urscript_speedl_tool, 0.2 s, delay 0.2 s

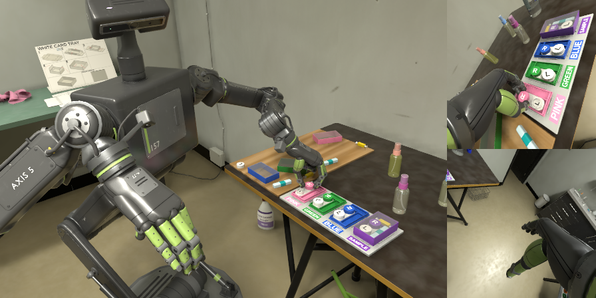R -120 371 429, 0 100 0, 85 0 -53, 96, tips 15 -12 123, 21 106 124, 4 106 125, -13 107 122, -28 104 102. L 211 585 908, 0 100 0, -99 0 11, 22, tips 16 -30 123, 23 -66 125, 6 -67 125, -10 -42 56, -22 -42 51. Base. Camera 620, -4 44 90, 100 8 0

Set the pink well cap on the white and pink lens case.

speedl(in_tool([0.003, -0.002, -0.002, 0.00, 0.00, 0.00]), a=5) # right
rq_move(0) # right
set_thumb([0.000, 0.000, 0.000]) # right
set_index([0.000, 0.000, 0.000]) # right
set_middle([0.000, 0.000, 0.000]) # right
set_ring([0.000, 0.000, 0.000]) # right
set_little([0.000, 0.000, 0.000]) # right
speedl(in_tool([0.001, 0.000, -0.002, -0.01, -0.02, 1.88]), a=5) # left
rq_move(238) # left
set_thumb([-0.003, -0.005, -0.002]) # left
set_index([0.000, 0.000, 0.000]) # left
set_middle([0.000, 0.000, 0.000]) # left
set_ring([0.000, 0.000, 0.000]) # left
set_little([0.000, 0.000, 0.000]) # left
set_base([0.000, 0.000, 0.00])
